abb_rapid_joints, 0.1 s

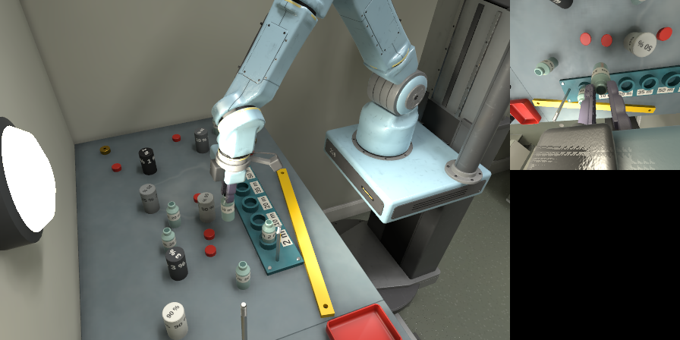R joints -12 33 4 110 -16 35 8, 552 124 150, 14 1 -99, 7 -100 0, 17. Torso joints 501. Camera 710 698 736, -27 -71 -65, -94 35 0
MoveAbsJ [-11.9,32.8,3.7,109.6,-15.6,34.6,7.9], vmax, fine, tool0;
g_MoveTo 16.6;
Set_torso [500.6];

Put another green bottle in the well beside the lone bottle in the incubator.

MoveAbsJ [-15.0,29.3,1.5,119.8,-14.0,26.9,14.5], vmax, fine, tool0;
g_MoveTo 11.1;
